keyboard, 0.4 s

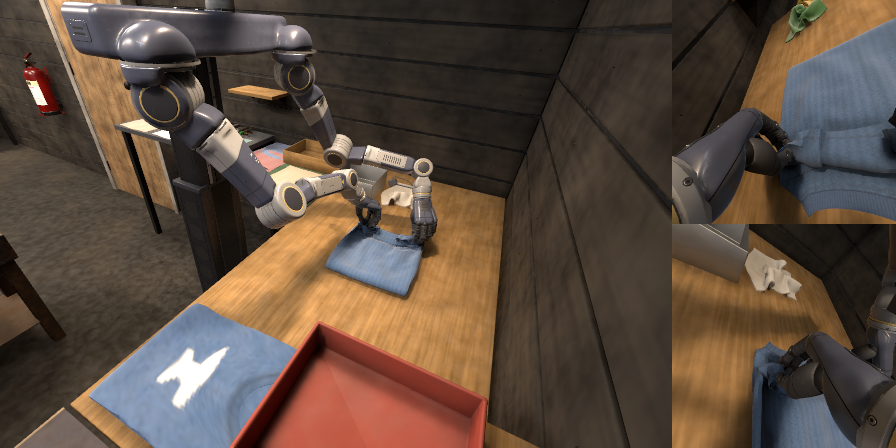R 139 616 942, 2 100 1, 84 -3 54, 0, tips 16 43 122, 21 58 126, 4 54 124, -12 50 122, -28 52 109. L 308 617 860, 0 100 -3, -4 3 100, 1, tips 16 -42 122, 20 -59 126, 4 -58 125, -13 -54 122, -28 -54 110. Base. Camera 1469, 3 55 83, 100 -5 0

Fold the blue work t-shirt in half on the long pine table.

R> d3 f14 w6 thumb -1 -5 3 index 0 2 2 middle 0 2 1 ring 0 2 0 little 0 2 0 L> d3 f13 w6 x1 thumb 0 4 2 index 0 -2 0 middle 0 -2 1 ring 1 -1 0 little 0 -2 0
